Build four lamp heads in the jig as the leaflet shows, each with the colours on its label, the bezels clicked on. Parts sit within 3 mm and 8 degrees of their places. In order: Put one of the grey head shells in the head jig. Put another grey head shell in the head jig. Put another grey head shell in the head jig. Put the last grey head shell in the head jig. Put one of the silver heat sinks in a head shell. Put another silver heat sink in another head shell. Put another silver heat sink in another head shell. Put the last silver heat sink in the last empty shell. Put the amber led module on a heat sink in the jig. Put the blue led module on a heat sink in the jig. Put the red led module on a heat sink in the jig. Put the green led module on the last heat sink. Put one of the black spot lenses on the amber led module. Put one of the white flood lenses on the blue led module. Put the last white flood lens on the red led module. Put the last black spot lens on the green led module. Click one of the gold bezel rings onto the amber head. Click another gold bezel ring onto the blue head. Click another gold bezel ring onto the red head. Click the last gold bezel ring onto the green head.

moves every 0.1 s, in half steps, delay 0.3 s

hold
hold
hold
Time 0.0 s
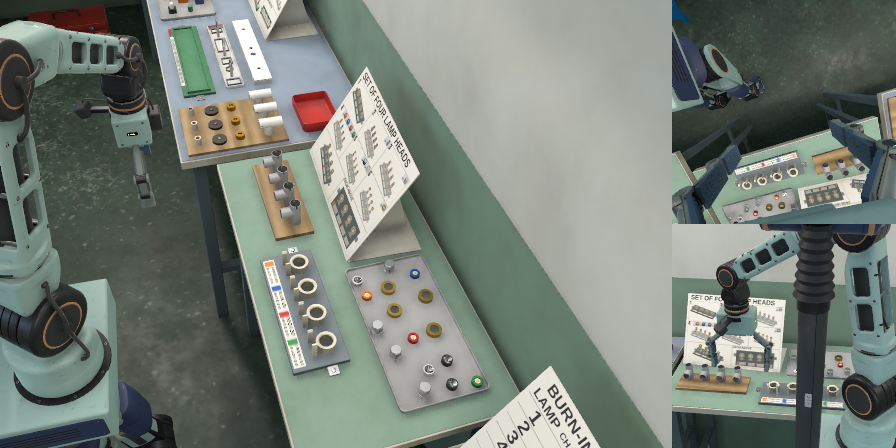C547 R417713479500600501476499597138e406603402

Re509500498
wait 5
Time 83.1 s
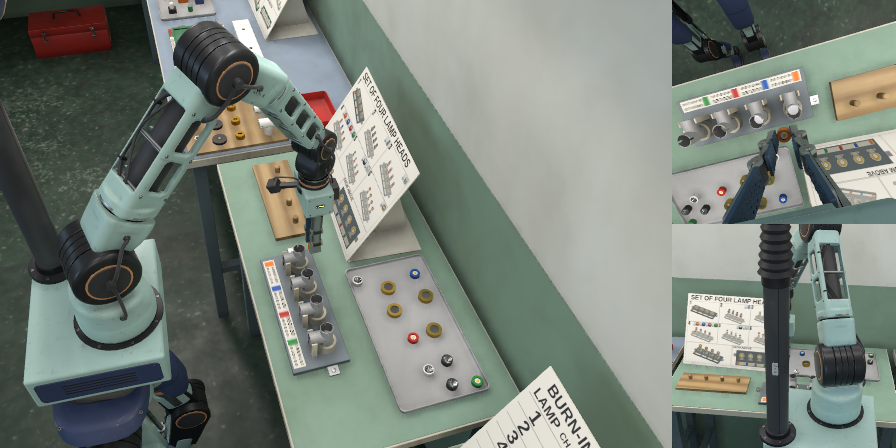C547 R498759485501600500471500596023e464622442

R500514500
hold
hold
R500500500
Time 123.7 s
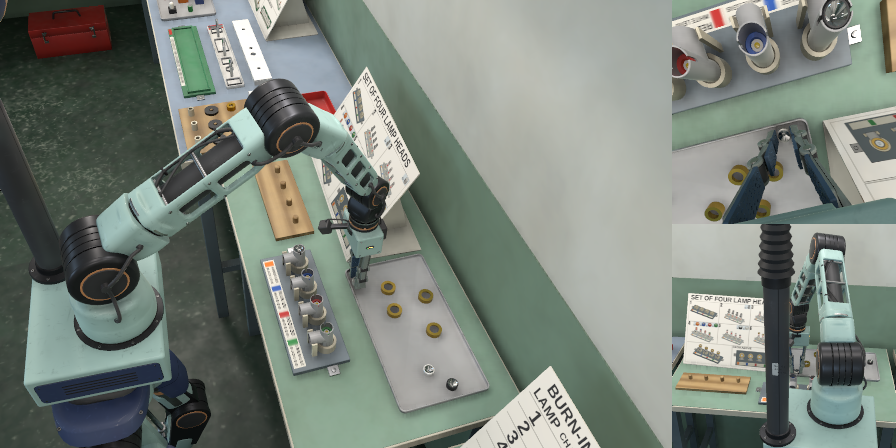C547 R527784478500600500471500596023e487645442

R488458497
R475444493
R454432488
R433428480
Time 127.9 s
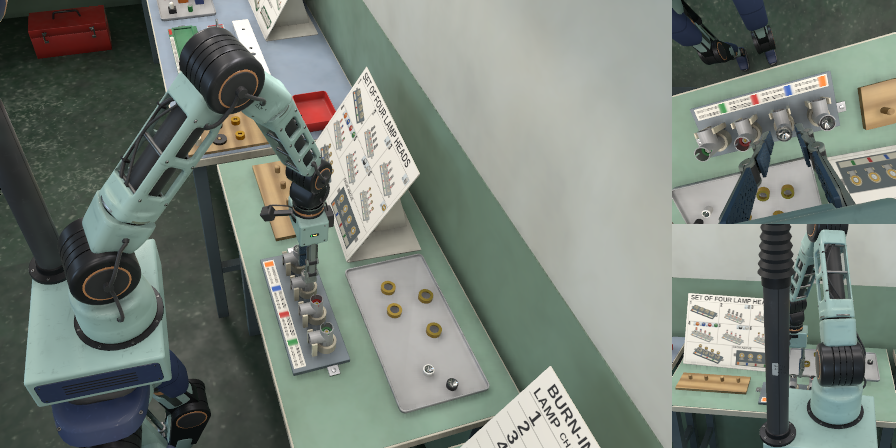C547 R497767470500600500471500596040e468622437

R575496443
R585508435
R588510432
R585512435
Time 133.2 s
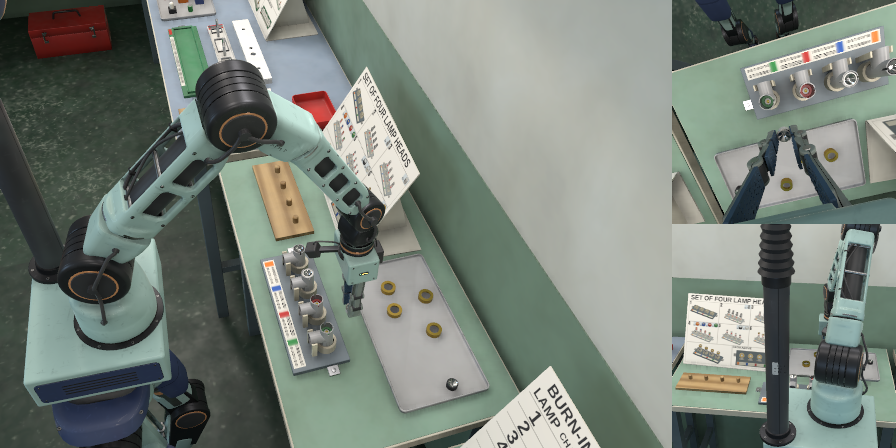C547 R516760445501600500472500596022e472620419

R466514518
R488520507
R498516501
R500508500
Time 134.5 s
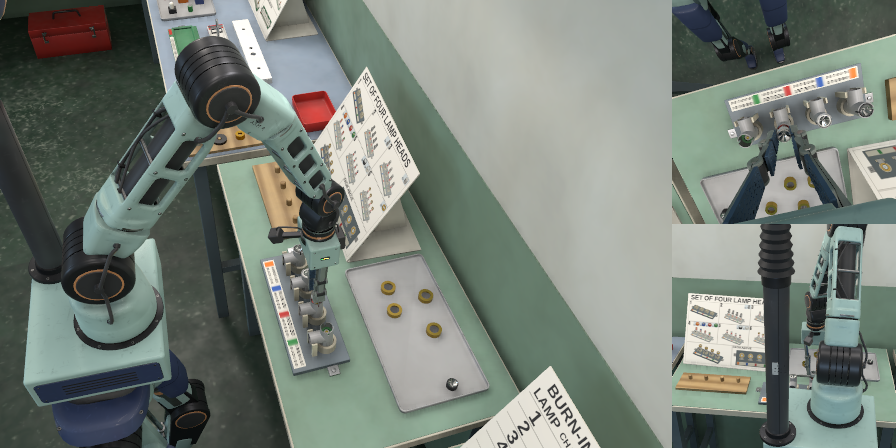C547 R503763452500600500471500596022e468618425

R500510500
R500508500
R500508500
R500508500
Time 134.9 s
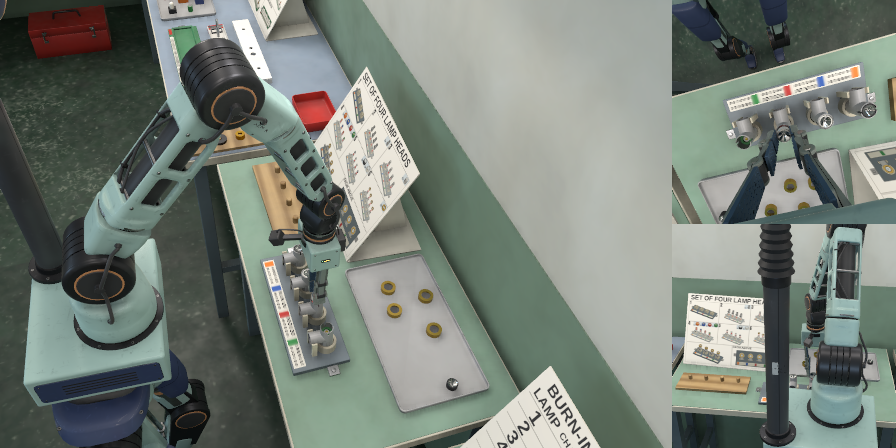C547 R503765452500600500471500596022e470620426

hold
hold
hold
R500500500500500500518
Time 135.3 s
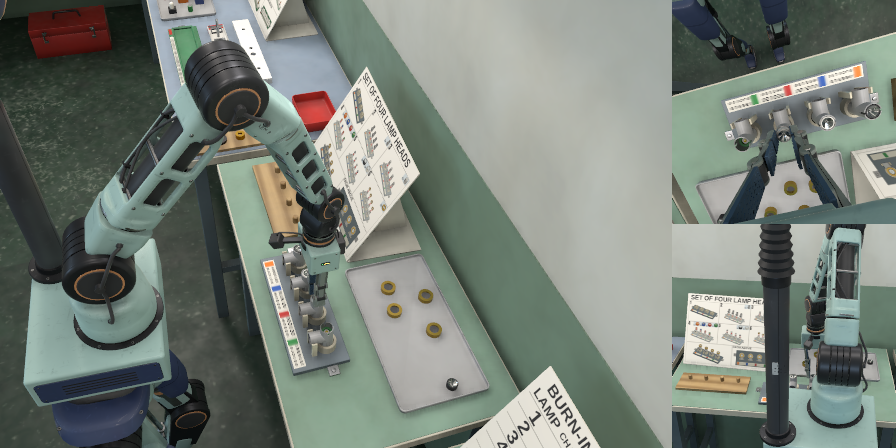C547 R503767452500600500471500596022e471621426

hold
hold
hold
hold
hold
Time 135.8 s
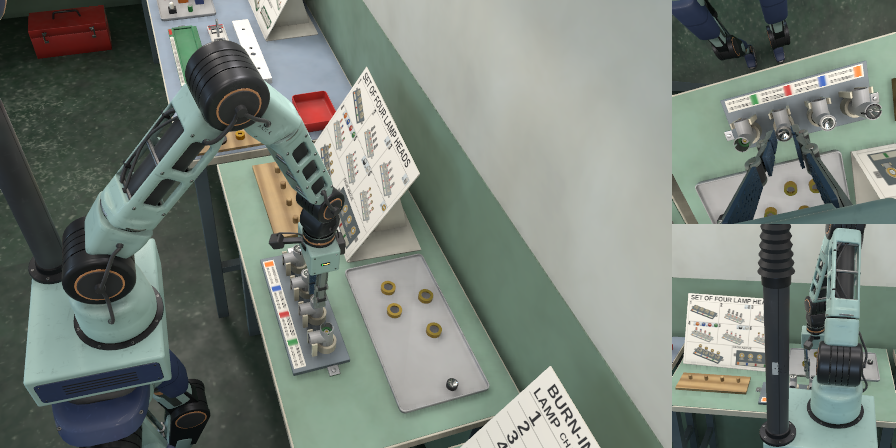C547 R503767452500600500471500596033e471621426

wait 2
R500496500
R501490498500502500500
R512480493500508500500
R527474484500516500500
R550482474500526500500
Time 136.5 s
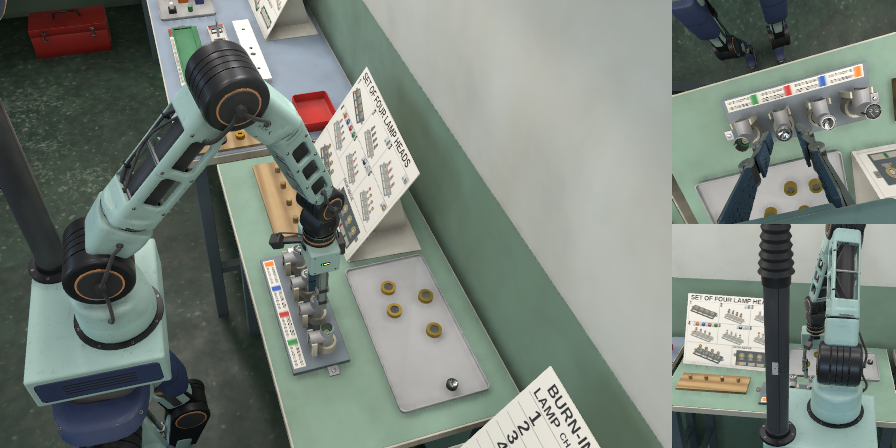C547 R503767452500600500471500596041e470620426

R565496463500534500500
R568506460500536500500
R565508463500538500500
R560508466500538500500
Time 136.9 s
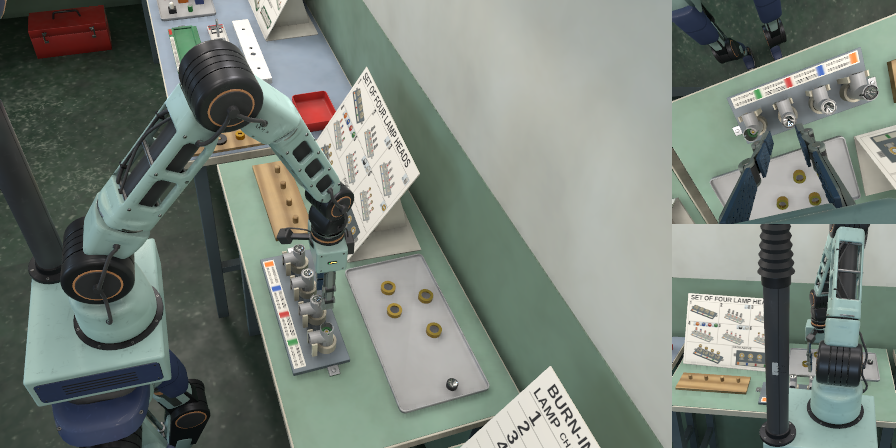C547 R509762449500600500483500598041e470619423

R558508468498538499500
R556508469499538498500
R553508470499538498500
R554508468501538498500e524524488
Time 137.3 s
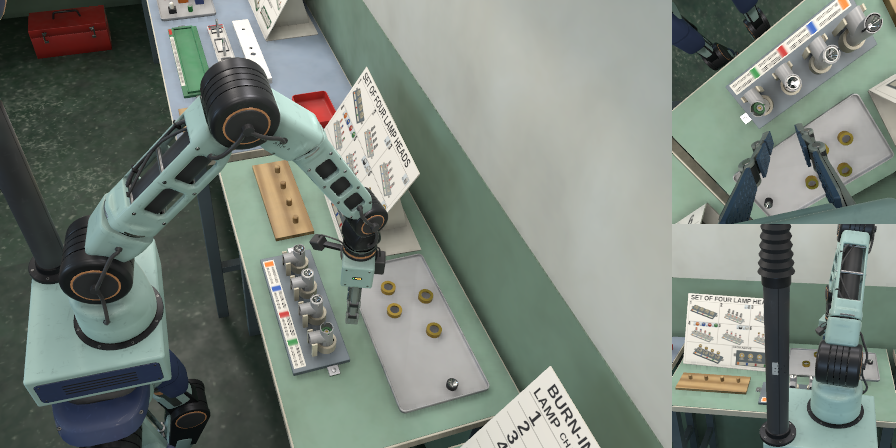C547 R523764441499600500511500599041e476624420

R553508470500536500500
R554510468498536499500
R555510471499536498500
R556508469501538498500
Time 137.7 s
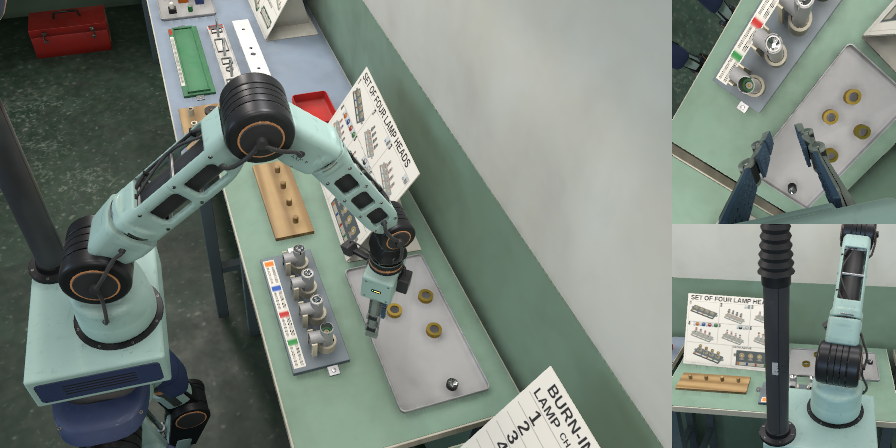C547 R535765434500600500539500592041e481629419

R556508467500538500500
R560510466500536500500
R565512465499536498500
R570512460499538498500
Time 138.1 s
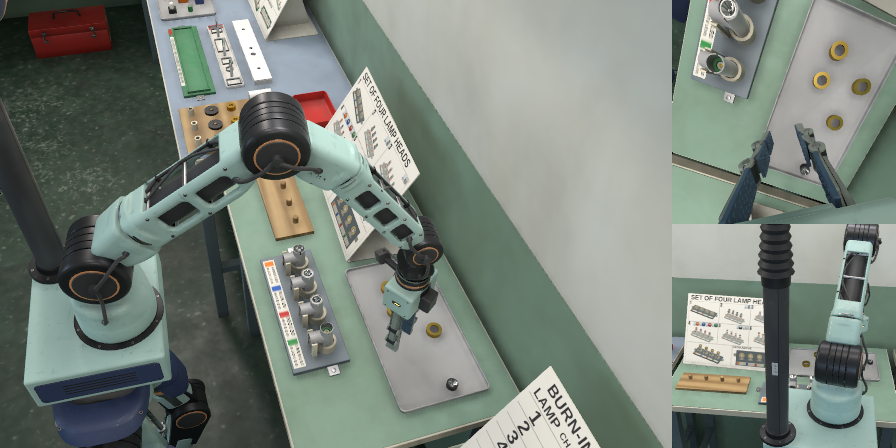C547 R547767427500600500564500577041e487635418

R573514459499536498500
R568518460501526498500
R558522468501514498500
R537526479
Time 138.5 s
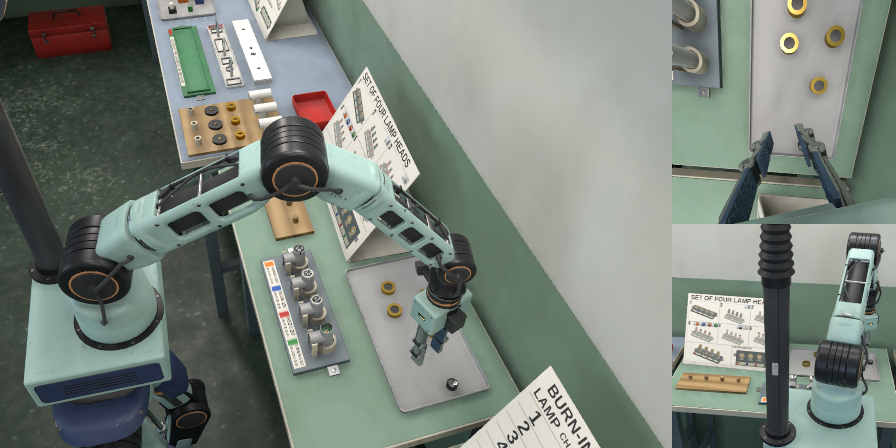C547 R561769419499600500583500556041e494645417

R515526491
R502518499
R502508501
hold
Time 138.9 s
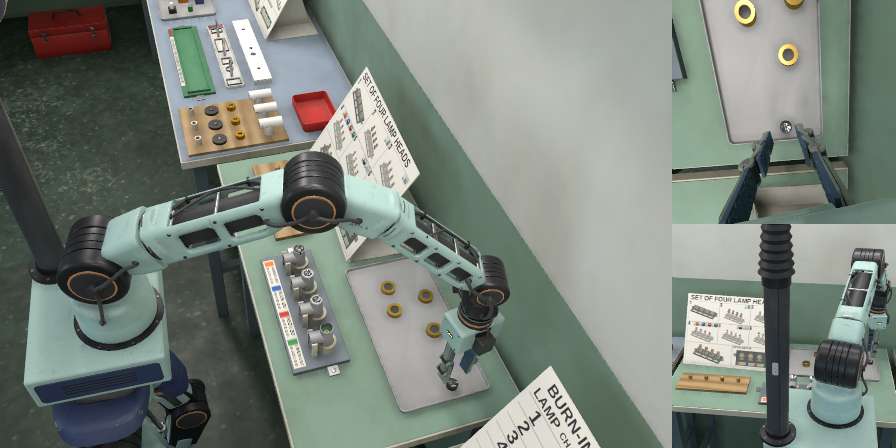C547 R573774412499600500589500545041e500657414

hold
hold
R500514500
R499528502
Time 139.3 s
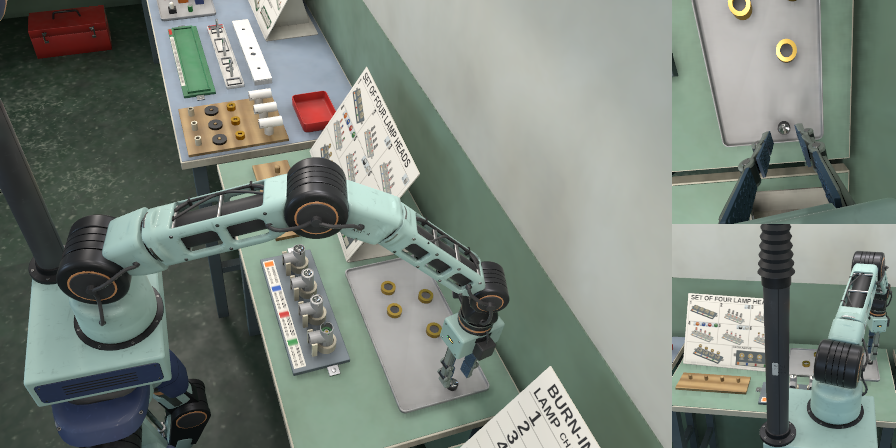C547 R574777412500600500589500545041e501659414

R498532501
R500526500
R500518500
hold
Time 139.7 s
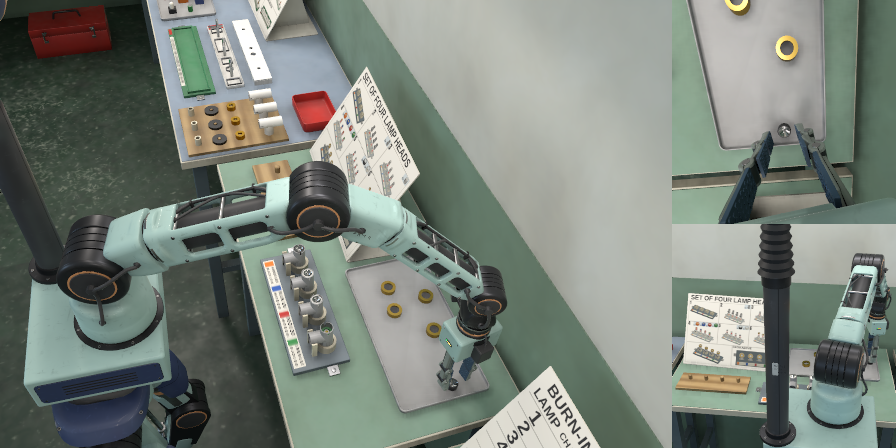C547 R574781412500600500589500545041e502662414

R500502500
R500500500500500500472
hold
hold
hold
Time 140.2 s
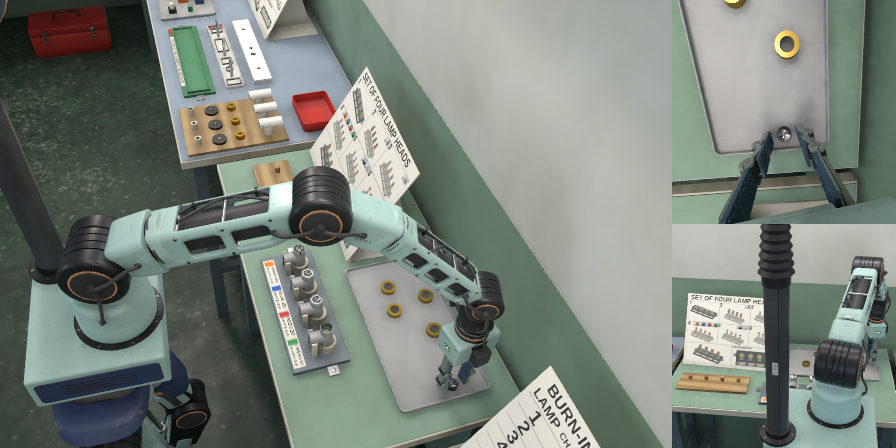C547 R574784412500600500589500545041e502663414

hold
hold
hold
hold
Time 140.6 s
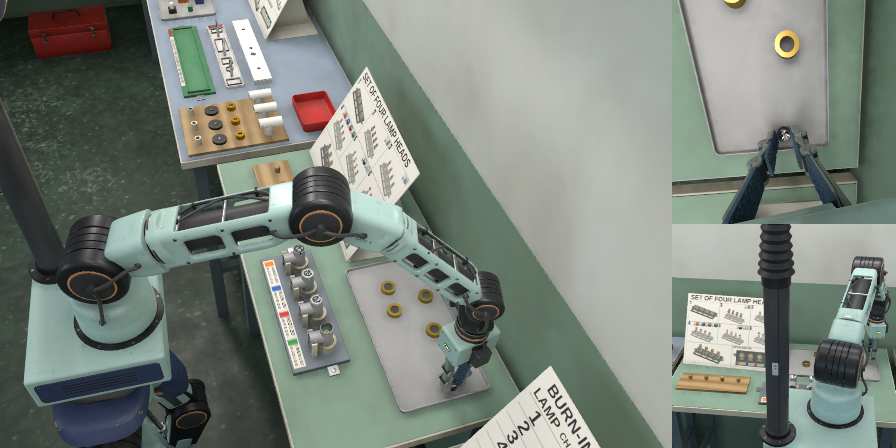C547 R574784412500600500589500545023e502663414

R500488500
R498476501500498500500
R484464504500492500500
R468460512499484502500
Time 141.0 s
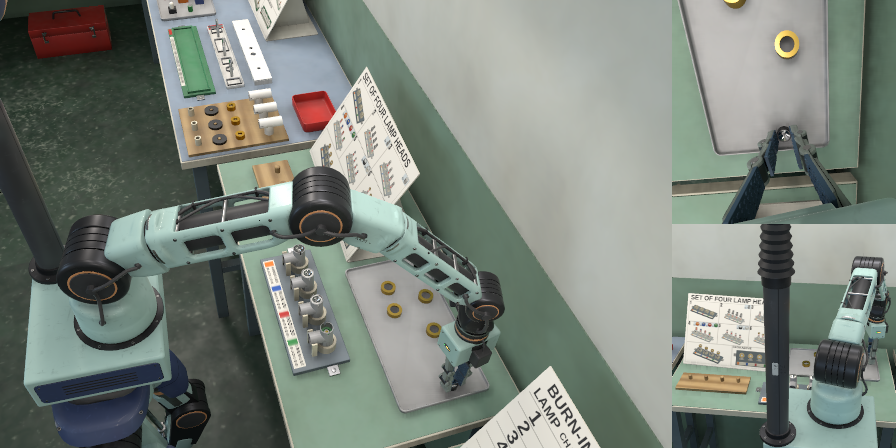C547 R574784412500600500589500545023e502663414

R445462519499474502500
R427470525499466502500
R425474526502464501500
R430476523501464502500
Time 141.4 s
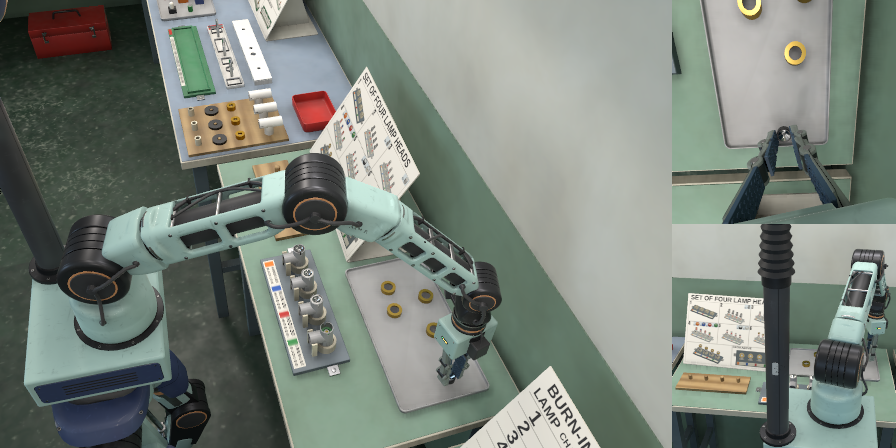C547 R570777413500600500586500550023e499656414

R434478522499466502500
R436480523499466502500e469456494
R436480523501464502500
R437480519501464502500
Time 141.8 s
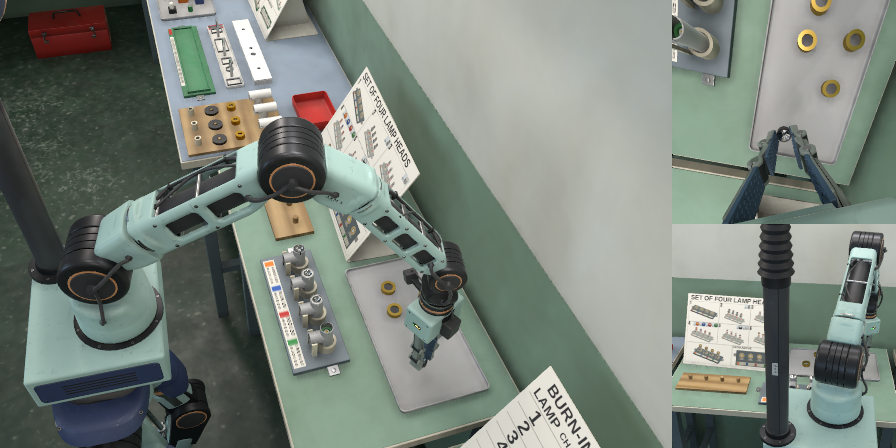C547 R555771418501600500570499571023e491641415

R437480521499464502500
R434480524499464502500
R432480524499466502500
R429478525501466502500
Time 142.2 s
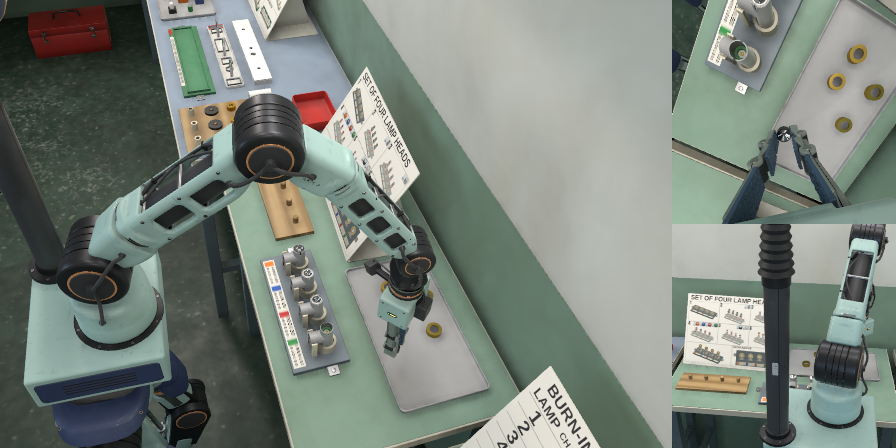C547 R541767423501600500548500588023e484631414

R423476525501466502500
R416478528500468500500
R424490524500478500500
R441502520499488502500
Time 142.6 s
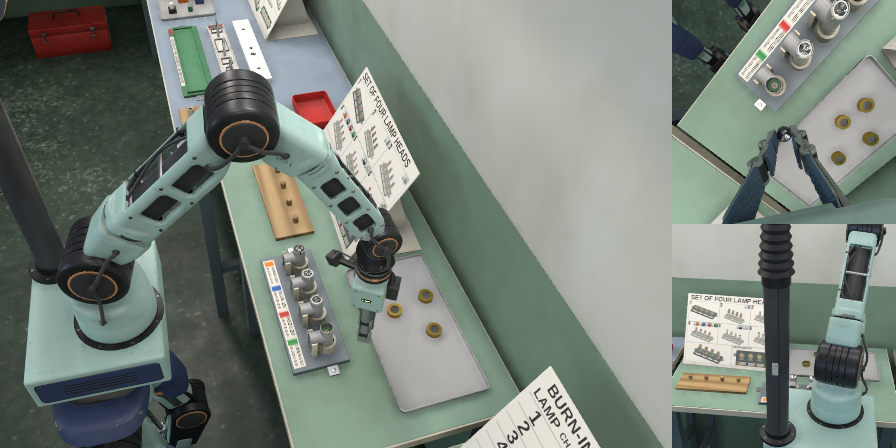C547 R524761429500600500520500598023e473620414

R468514512
R488520505
R496516501
R500508500
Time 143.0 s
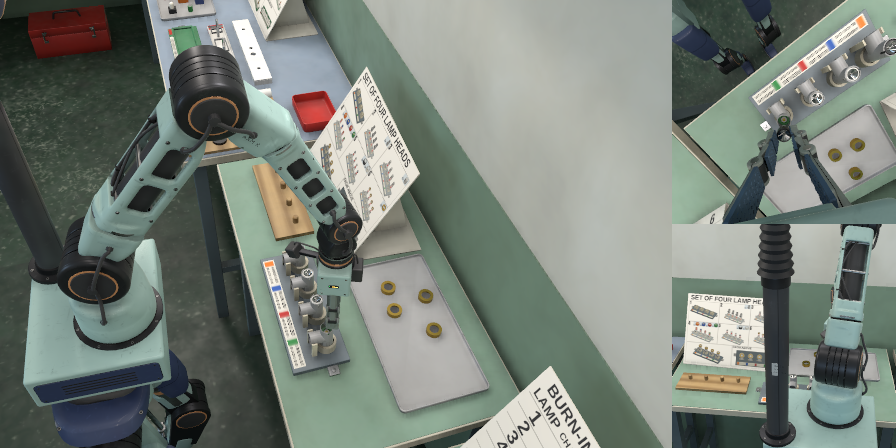C547 R510760434501600500506500600023e467616416

R500502500
hold
hold
R501502498
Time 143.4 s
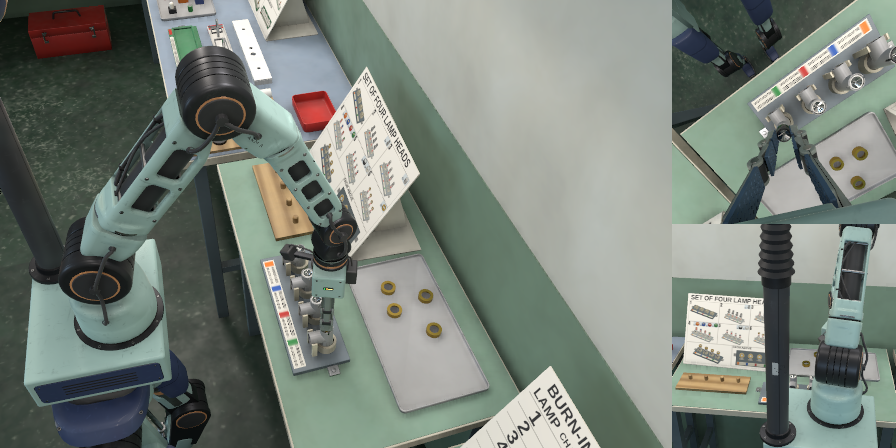C547 R508763435500600500506500600023e468617418

R501506498
R501510498
R500510500
R500508500
R500510500
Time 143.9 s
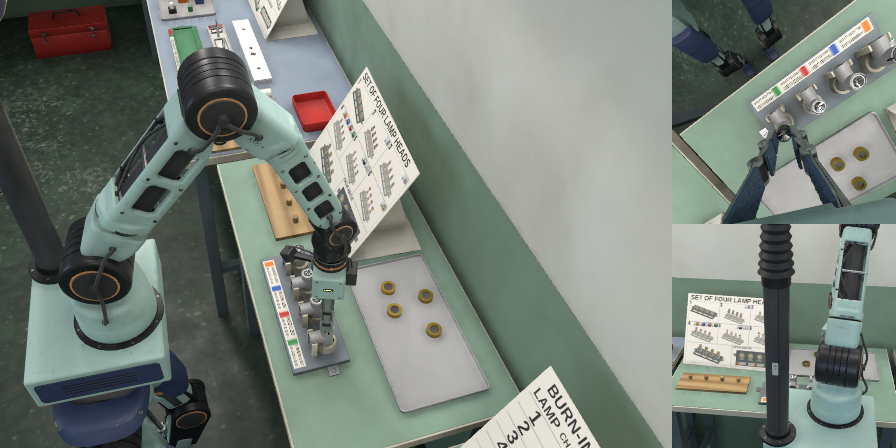C547 R508764434500600500506500600023e469618418

R500510500
R500510500
R500506500
hold
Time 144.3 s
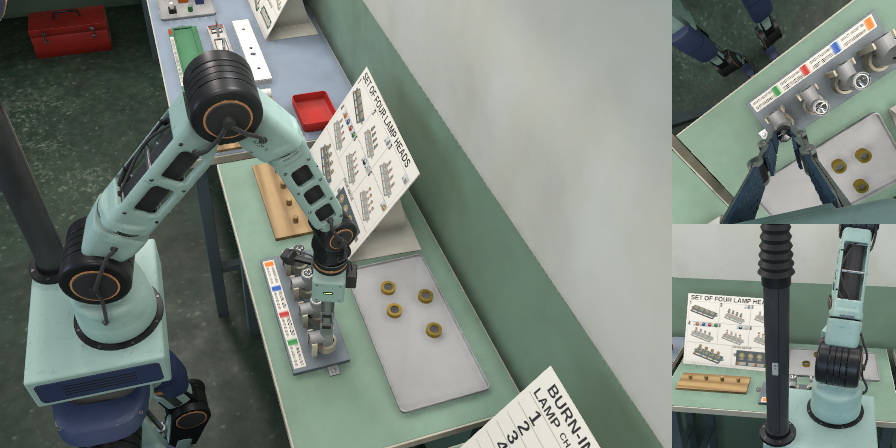C547 R508766434500600500506500600023e470619418

hold
R500500500500500500517
hold
hold
hold
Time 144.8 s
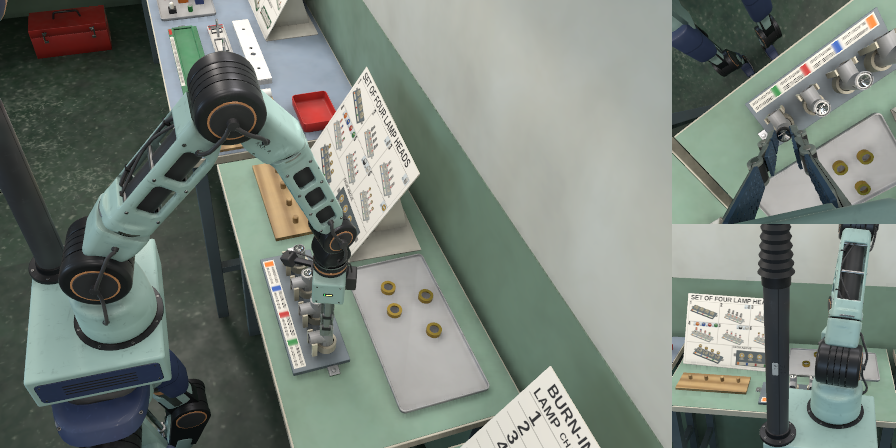C547 R508767434500600500506500600023e471620419

hold
hold
R500496500
R502490501500500500510
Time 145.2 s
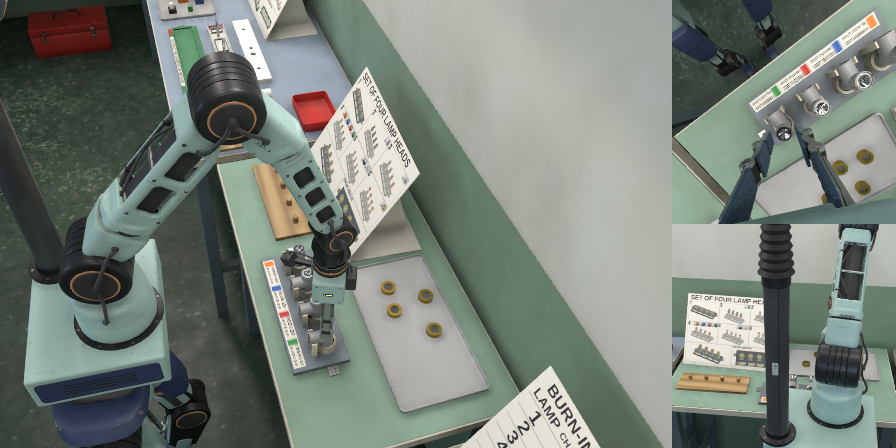C547 R508767434500600500506500600040e471620419

R511480507500498500500
R525476515500494500500
R552488530500490500500
R577502547500488500500
R589512554500484500500
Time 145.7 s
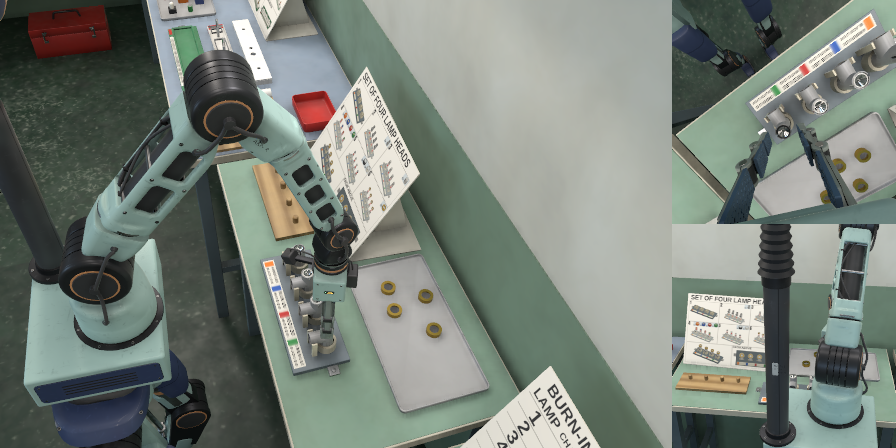C547 R509765435500600500505500600050e470619418

R589514554500482500500
R589516554502482501500
R591518555502482499500
R591520555501482498500
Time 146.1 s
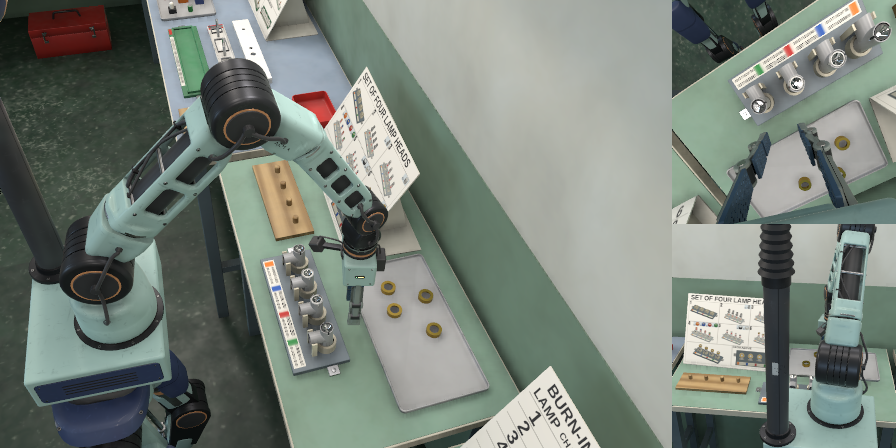C547 R524764444500600500496500600050e477625421

R589518554501482498500e547572518
R589518554501484498500
R588518550501486496500
R570522541501490496500
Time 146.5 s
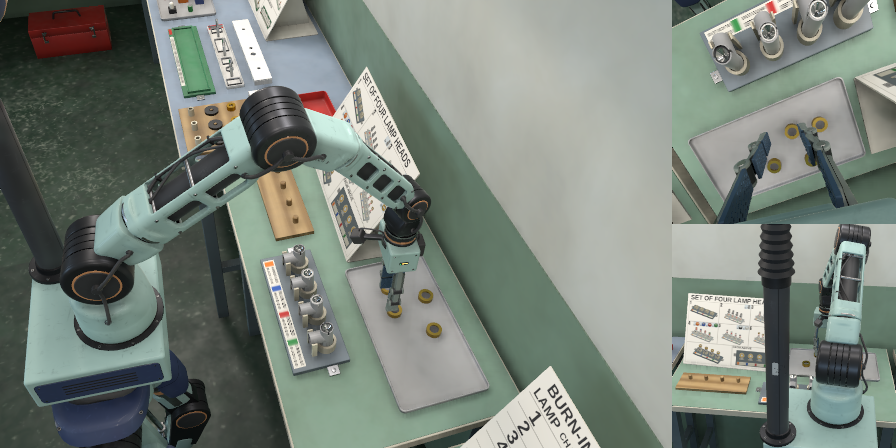C547 R546768457499600500480500598050e491643426

R552524532
R530526518
R513524507
R502516501
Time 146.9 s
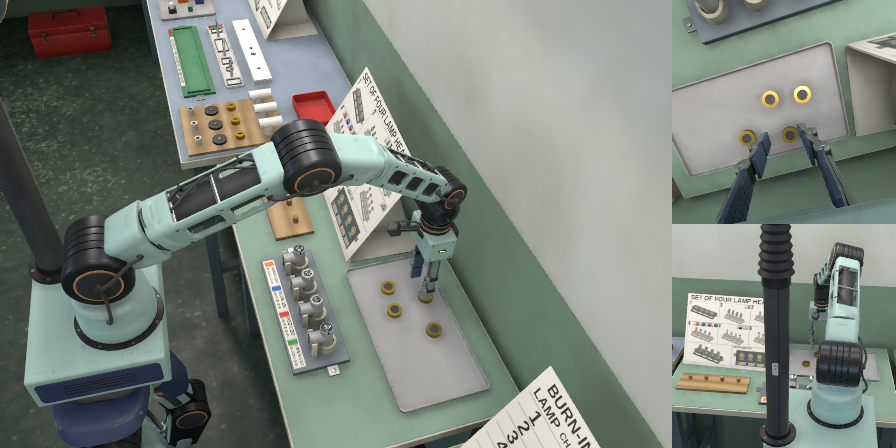C547 R562771466499600500472500596050e497656431

R500506500
hold
hold
R500510500
